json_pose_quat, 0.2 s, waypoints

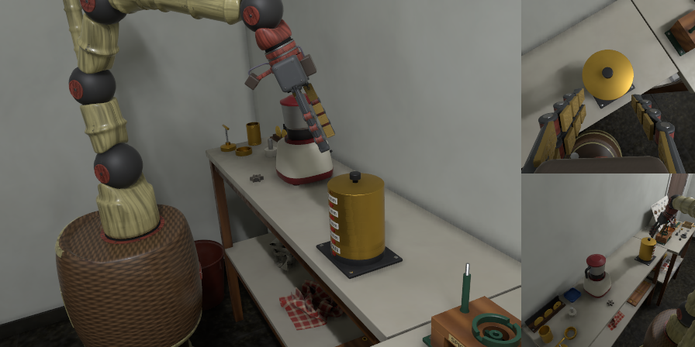R 511 -344 286, 34 -11 -93, -30 -95 0, 70. Base. Camera 262 -1224 574, 12 92 -36, 98 -17 -10
{"arm": {"position": [0.511, -0.344, 0.286], "rotation": [0.027, 0.972, -0.148, 0.181], "gripper": 0.070}, "base": [0.000, 0.000, 0.000]}

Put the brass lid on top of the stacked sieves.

{"arm": {"position": [0.499, -0.339, 0.289], "rotation": [0.027, 0.973, -0.148, 0.176]}}
